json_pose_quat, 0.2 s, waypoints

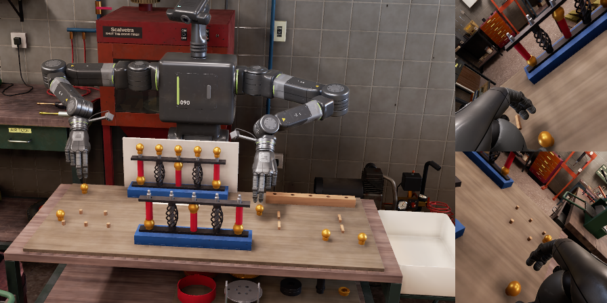R 380 -346 972, 6 2 -100, 98 18 6, 55, tips 15 12 124, 24 82 126, 6 82 125, -10 40 67, -22 39 60. L 478 250 965, 5 0 -100, -100 0 -5, 54, tips 15 -14 125, 24 -83 126, 6 -82 126, -10 -40 65, -22 -39 59. Base. Camera 2193 250 1755, -93 -6 -35, -7 100 3
{"right": {"position": [0.380, -0.346, 0.972], "rotation": [0.016, 0.640, 0.768, 0.024], "gripper": 0.055, "thumb": [0.015, 0.012, 0.124], "index": [0.024, 0.082, 0.126], "middle": [0.006, 0.082, 0.125], "ring": [-0.010, 0.040, 0.067], "little": [-0.022, 0.039, 0.060]}, "left": {"position": [0.478, 0.250, 0.965], "rotation": [0.017, -0.707, 0.707, -0.018], "gripper": 0.054, "thumb": [0.015, -0.014, 0.125], "index": [0.024, -0.083, 0.126], "middle": [0.006, -0.082, 0.126], "ring": [-0.010, -0.040, 0.065], "little": [-0.022, -0.039, 0.059]}, "base": [0.000, 0.000, 0.000]}

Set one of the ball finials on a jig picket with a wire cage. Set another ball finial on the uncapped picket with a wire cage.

{"right": {"position": [0.380, -0.348, 0.965], "rotation": [0.015, 0.640, 0.768, 0.023], "gripper": 0.056, "thumb": [0.015, 0.011, 0.124], "little": [-0.021, 0.039, 0.060]}, "left": {"position": [0.478, 0.251, 0.958], "rotation": [0.016, -0.707, 0.707, -0.016], "gripper": 0.056, "thumb": [0.015, -0.011, 0.124], "index": [0.024, -0.082, 0.126], "middle": [0.007, -0.083, 0.126], "ring": [-0.010, -0.041, 0.066], "little": [-0.021, -0.039, 0.059]}}
